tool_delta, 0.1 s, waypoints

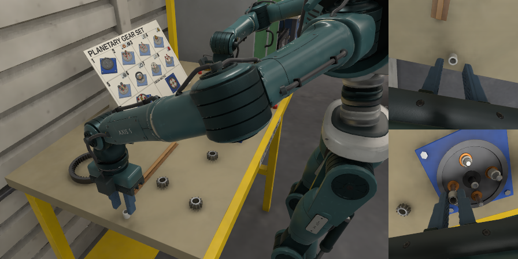R 70 473 839, -1 100 0, 56 0 83, 15. L -187 520 478, 0 100 0, 90 0 -44, 32. Base. Camera 563, -2 55 83, 100 4 0

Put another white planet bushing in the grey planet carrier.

R500500508500500500491 L500500500500499500500 B501500500
